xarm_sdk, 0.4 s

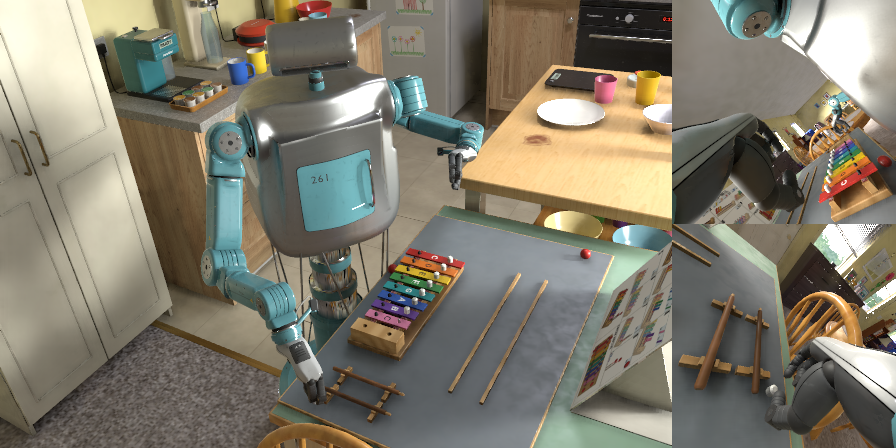R 548 -244 32, 0 0 -100, 100 9 0, 13, tips 18 27 106, 17 67 108, 6 43 74. L 159 321 182, 59 -49 -64, -49 41 -76, 19, tips 16 -23 106, 17 -71 108, 7 -44 74. Base. Camera 1517 -466 1098, -80 26 -54, 37 93 -9
right.set_servo_cartesian([548.4, -244.4, 32.3, -179.8, 0.0, 95.1])
right.set_gripper_position(115)
right.move_thumb(17.5, 27.2, 106.2)
right.move_index(17.3, 66.9, 107.6)
right.move_middle(6.0, 43.4, 73.8)
left.set_servo_cartesian([158.6, 321.0, 181.7, -130.1, 0.2, -129.8])
left.set_gripper_position(171)
left.move_thumb(16.4, -23.0, 106.2)
left.move_index(16.9, -70.7, 107.6)
left.move_middle(6.5, -43.8, 74.0)
base.move(0.0, 0.0, 0.0)

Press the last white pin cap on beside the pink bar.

right.set_servo_cartesian([548.6, -244.5, 11.0, -179.8, 0.0, 95.1])
right.move_thumb(17.7, 26.4, 106.2)
right.move_index(17.3, 66.8, 107.6)
right.move_middle(6.0, 43.5, 74.0)
left.set_servo_cartesian([158.8, 321.2, 181.7, -130.1, 0.1, -129.8])
left.set_gripper_position(174)
left.move_thumb(16.3, -23.1, 106.1)
left.move_index(16.8, -70.7, 107.5)
left.move_middle(6.5, -43.7, 73.5)
base.move(0.0, 0.1, 0.0)
